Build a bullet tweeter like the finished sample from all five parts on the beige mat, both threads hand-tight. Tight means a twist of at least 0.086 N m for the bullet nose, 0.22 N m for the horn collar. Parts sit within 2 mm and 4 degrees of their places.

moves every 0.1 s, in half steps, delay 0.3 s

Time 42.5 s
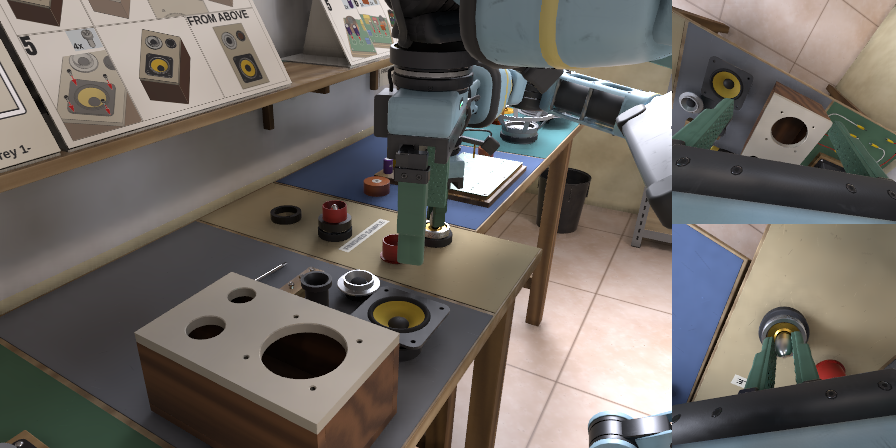C526 R544610473501600500508499400019e597561530 L520559363500600500468500405110e568511303

R500500500500610500500
R500500500500610500500
R500502500500612500500e503488501
R500502500500610500500
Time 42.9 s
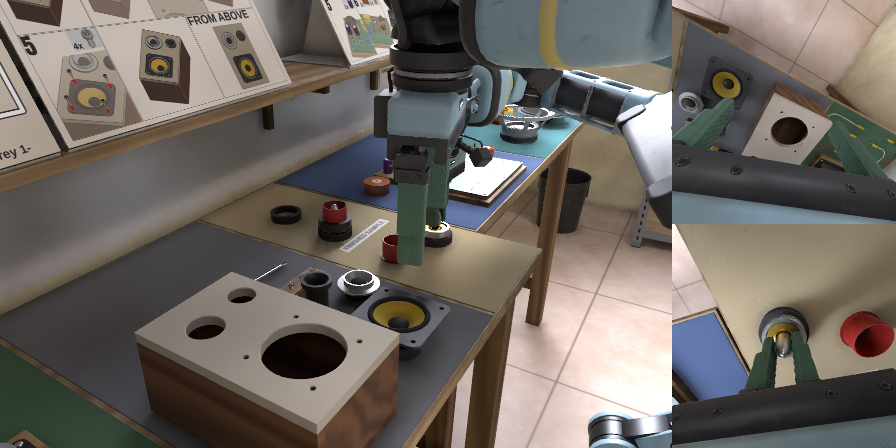C526 R544611473501600500432500426019e597559530 L520559363500600500468500405110e568511303

R500502500500610500500
R500504500500610500500
R500506500500610500500e500490500
R500506500500608500500
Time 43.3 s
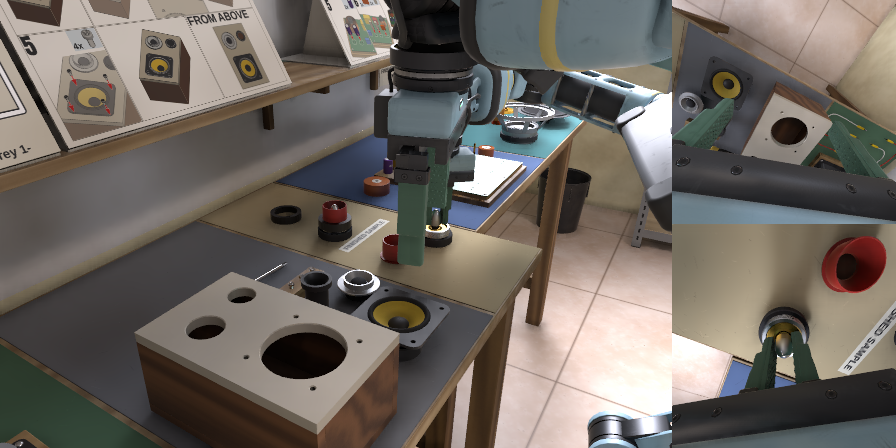C526 R544611473501600500400501502019e597557530 L520559363500600500468500405110e568512303

R500508500500610500500e501490497
R500508500500610500500e502490499
R500508500500610500500e503492501
R500508500500610500500e501490497
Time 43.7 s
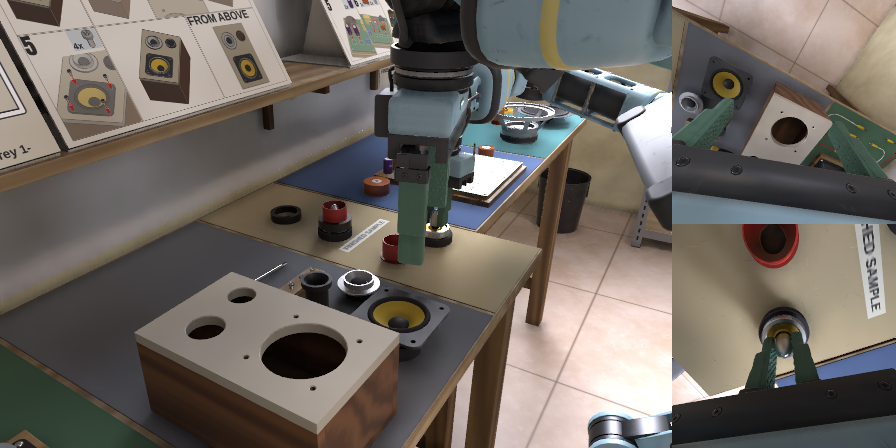C526 R544611473501600500434501575019e597555530 L520559363500600500468500405110e568512303

R502508499500608500500e501490497
R502508499499608498500e501490497
R502508499499608498500e503492501
R502508499500610500500e501490497
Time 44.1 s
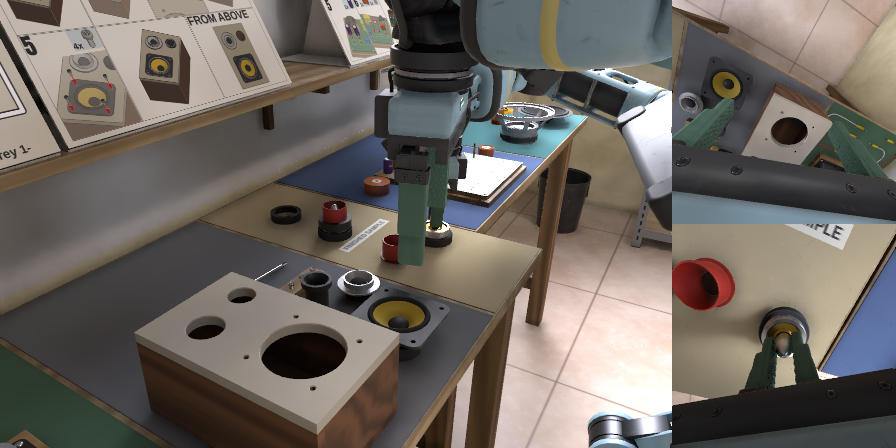C526 R544611473500600500512500599019e598552529 L520559363500600500468500405110e568512303

R500508500500610500500e501490497
R500506500499612498500e499490496
R500506500499610498500
R500506500500612500500
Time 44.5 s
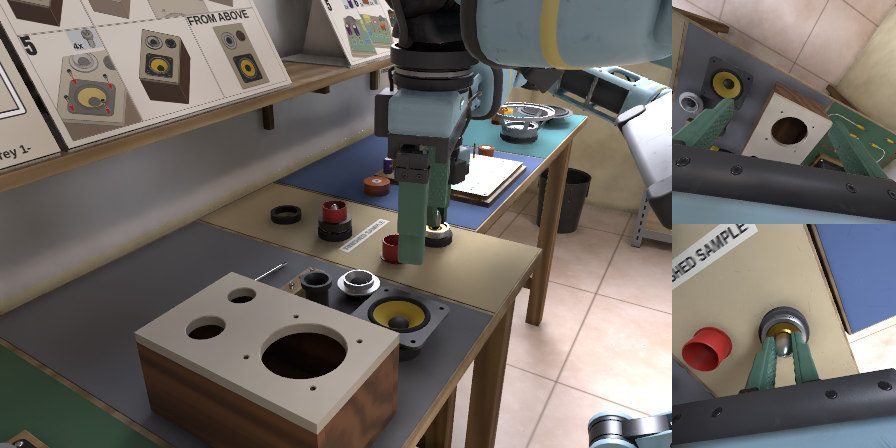C526 R544611473500600500582500558018e598549529 L520559363500600500468500405110e568511303

R500506500500604500500e501484494
R500504500500566500500
R500504500
R500504500499504498500
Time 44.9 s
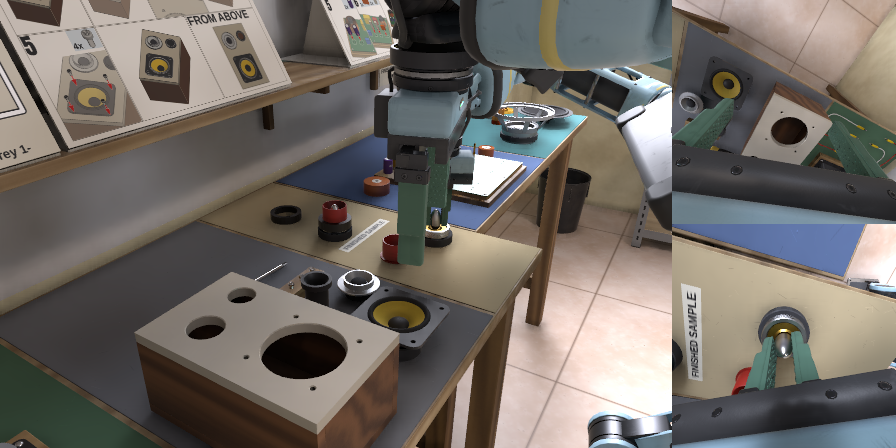C526 R544611473500600500598500479019e598547528 L520559363500600500468500405110e568512303

hold
hold
R500504500500500500540
R500504500500500500540
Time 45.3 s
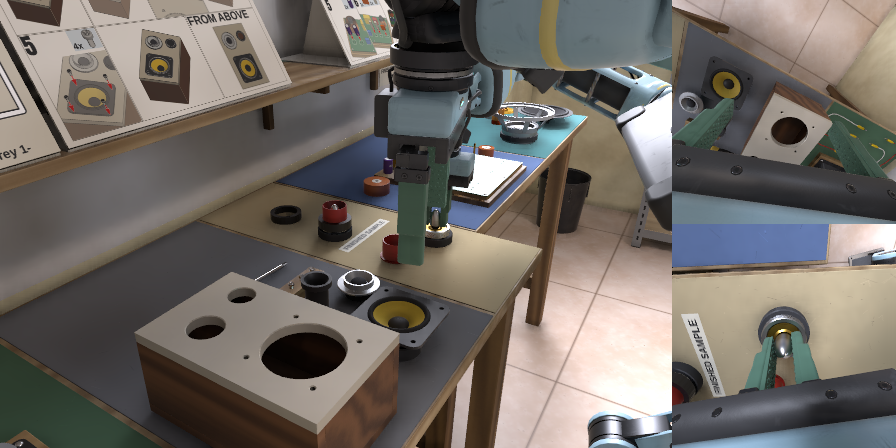C526 R544611473501600500592499461019e599545527 L520559363500600500468500405110e568512303

R500502500500500500539
hold
hold
hold
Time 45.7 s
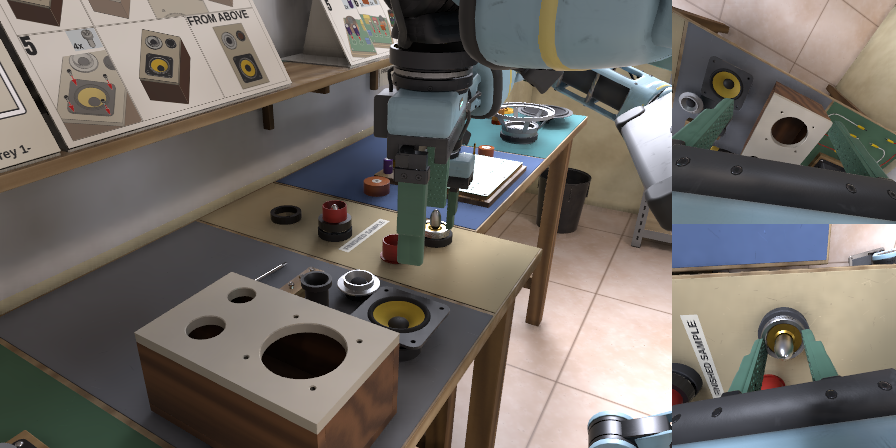C526 R544612473501600500592499461049e599545527 L520559363500600500468500405110e568512303

R500496500500498500500
R500476500500490500500
R496456498500480500500
R480456482500474500500
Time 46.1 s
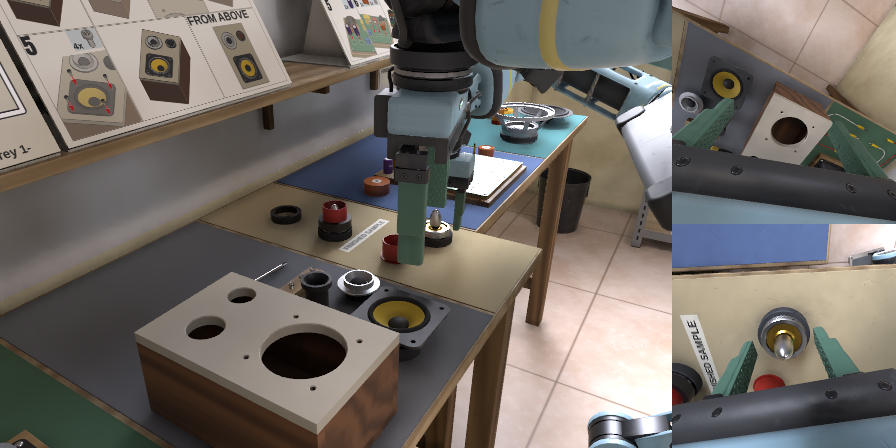C526 R544612473501600500592499461066e599545527 L520559363500600500468500405110e568512303

R463470467500470500500
R450488459500470500500
R448500458500470500500
R448506455500470500500
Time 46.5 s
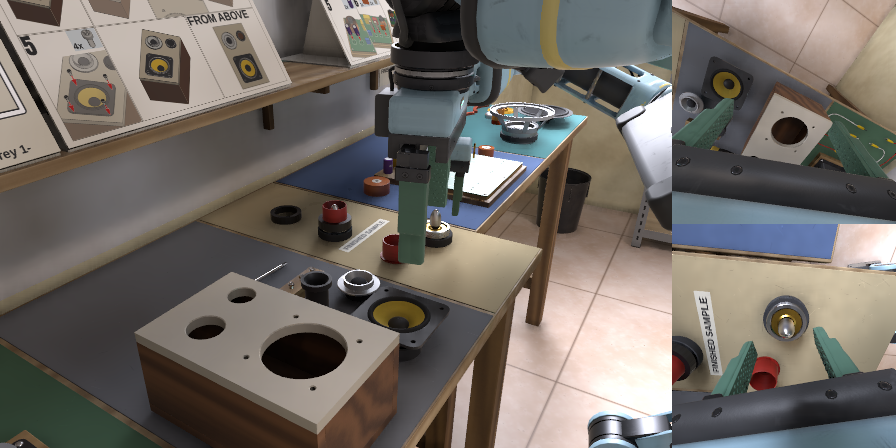C526 R541604471501600500597499476066e598543526 L520559363500600500468500405110e568512303

R450512459499470503500
R462524468499474503500
R477532480500482500500
R490522492500490500500
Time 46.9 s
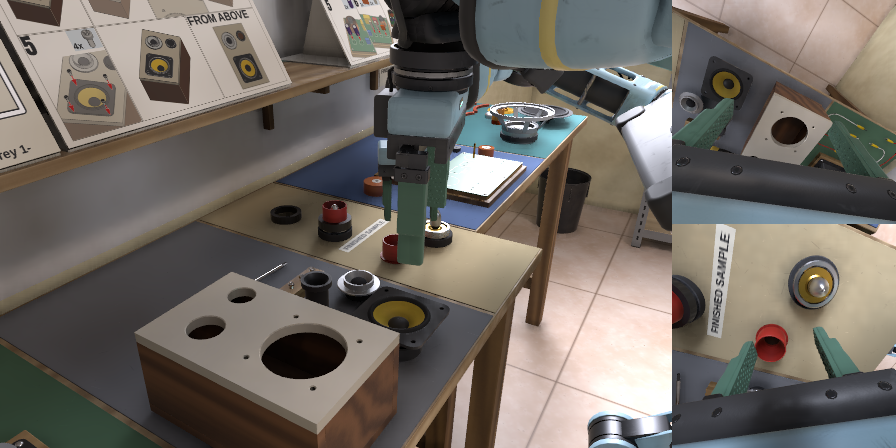C526 R530604461501600500600499499066e587544516 L520559363500600500468500405110e568512303

R497508499
hold
hold
R499512498501500502500
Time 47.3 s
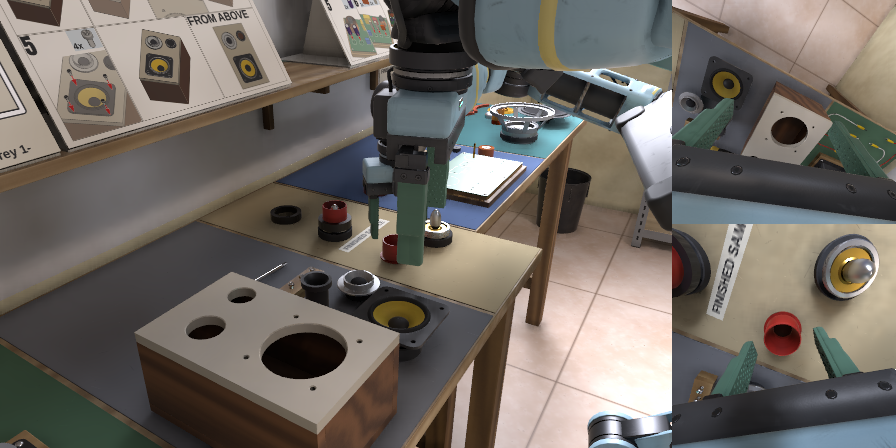C526 R525609458501600500599499511066e582548510 L520559363500600500468500405110e568512303

R497524495
R498526497
R497522499
R500520500
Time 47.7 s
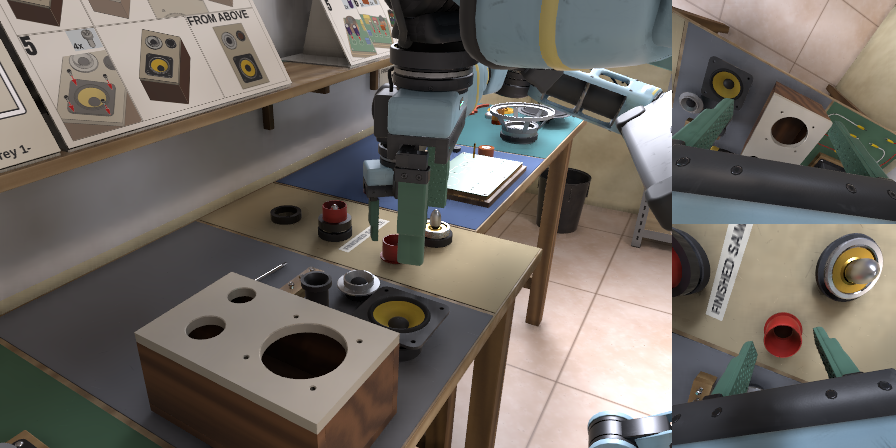C526 R525610457500600500599500511066e582548510 L520559363500600500468500405110e568512303

R500516500
R500510500
hold
hold
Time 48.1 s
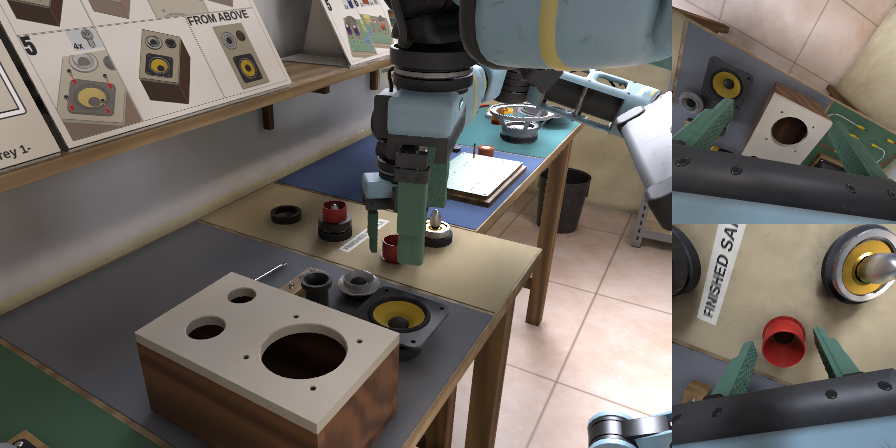C526 R525615457500600500599500511066e581551510 L520559363500600500468500405110e568512303

hold
R500500500500502500460
R500500500500502500460
R500500500500500500460
R500500500500498500460
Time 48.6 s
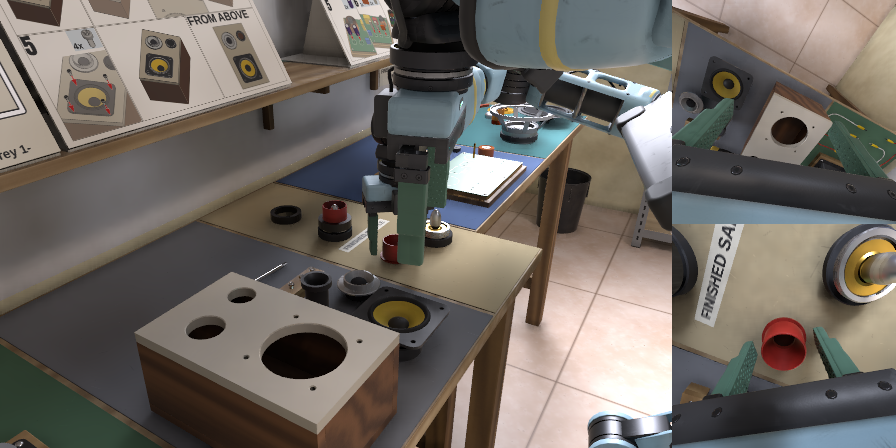C526 R525616457500600500599500511064e581551510 L520559363500600500468500405110e568512303

R500500500500500500490e501492497
R500500500500500500490
R504484502500490500490
R510456508500470500500
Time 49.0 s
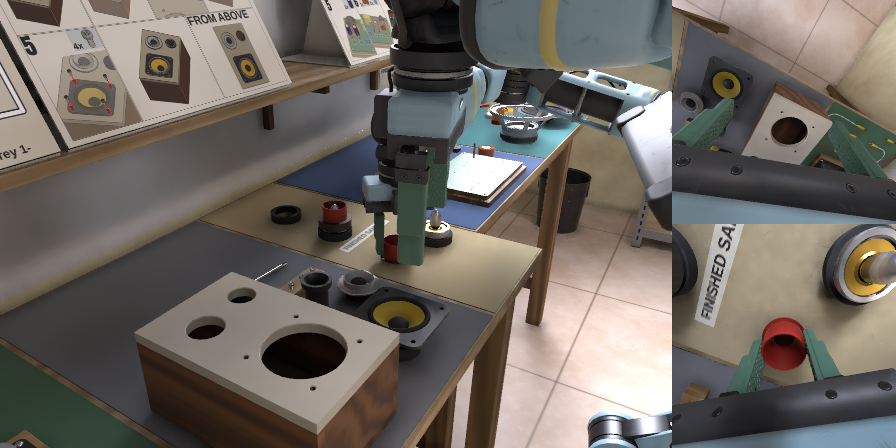C526 R525616457500600500599500511044e581551510 L520559363500600500468500405110e568512303

R523438520501454502500
R541436535500444500500
R553440546502440499500
R558448550502440499500
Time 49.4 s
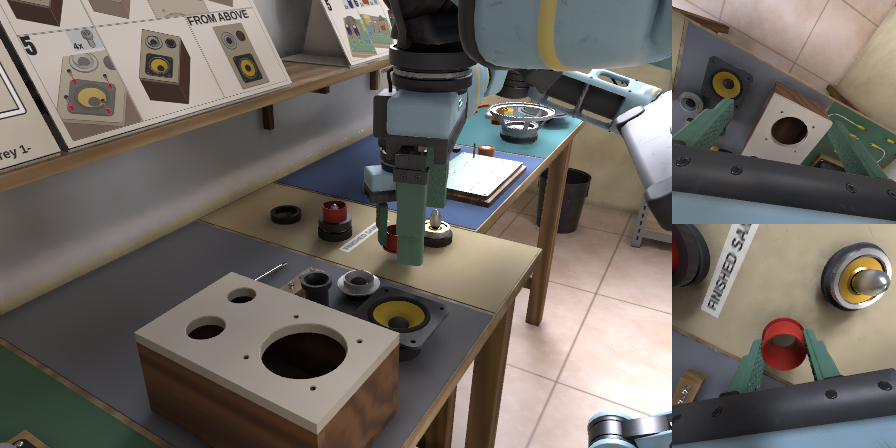C526 R526610458499600500597501526044e582549511 L520559363500600500468500405110e568512303

R556464547500446500500
R550490541501456497500
R536504529501470497500
R515506512500486500500
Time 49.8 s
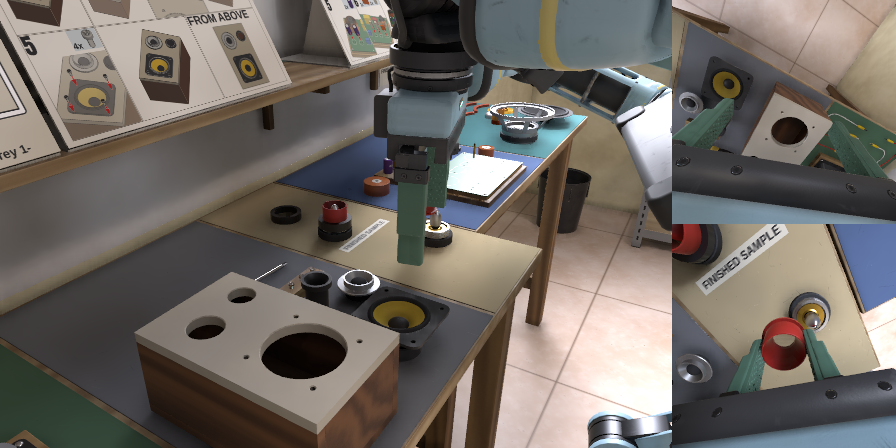C526 R538598468499600500576501565044e592545521 L520559363500600500468500405110e568512303

hold
R500500500
hold
R500506500
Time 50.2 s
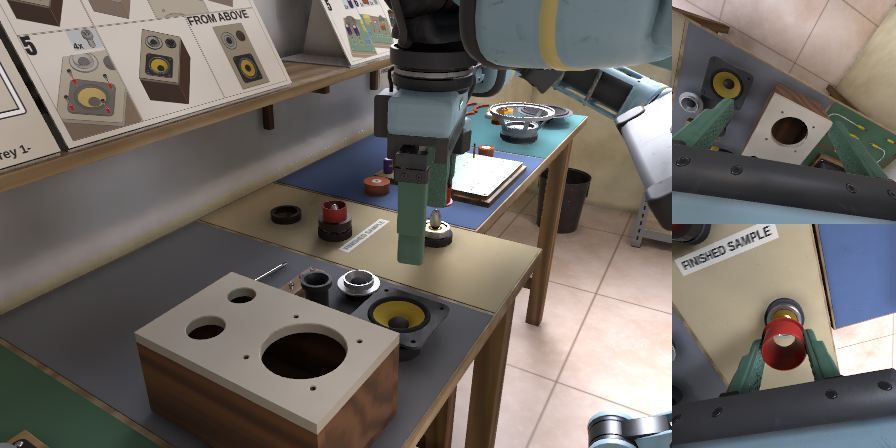C526 R544598473499600500562501578044e599546528 L520559363500600500468500405110e568512303

R498520501501502497500
R498528501
R498526501501500497500
R501520502e500500500
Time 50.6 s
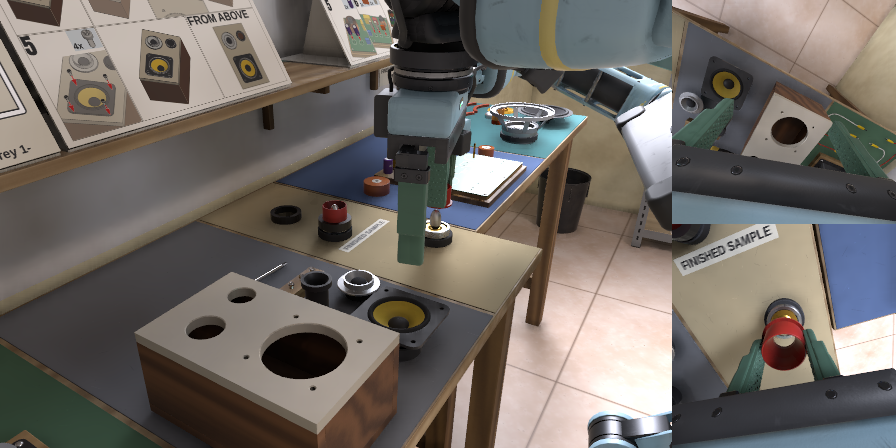C526 R544599473499600500563500578044e599546528 L520559363500600500468500405110e568512303

R500518500
R500518500
R500520500
R500518500
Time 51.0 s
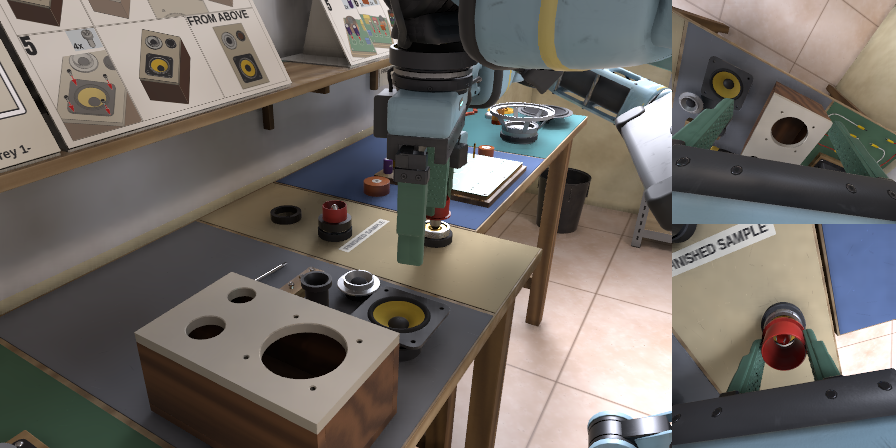C526 R544604474501600500563499578044e598548528 L520559363500600500468500405110e568512303

R500518500
R500514500
R500506500
hold
